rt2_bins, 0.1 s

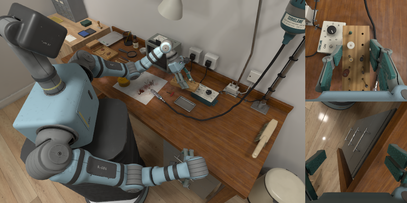R 461 -144 30, -4 32 -95, 23 93 30, 120. L 538 277 170, 48 -38 -79, -63 -78 -1, 58. Camera 335 -406 846, 0 64 -77, 100 -6 -5

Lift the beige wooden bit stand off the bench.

0 128 141 132 146 138 114 0 128 116 125 128 128 114 153
